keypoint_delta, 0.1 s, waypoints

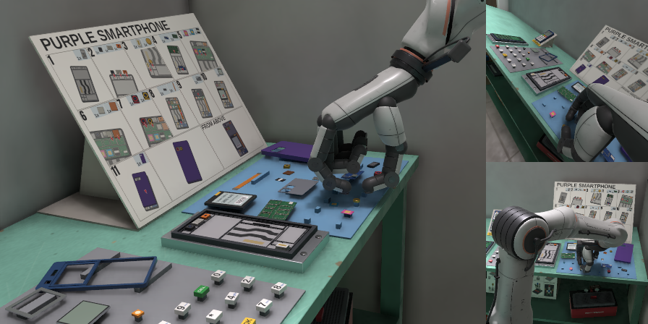R 154 317 817, -3 98 -18, -100 -2 7, 3, tips 24 49 154, 25 85 157, 9 62 105, -14 57 94, -30 56 85. Base. Camera 1098, -2 30 95, 100 5 0

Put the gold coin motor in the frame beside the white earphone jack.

R499505498505501501496501502t500500500i501500500m500500500r500500500l500500500 B500500500
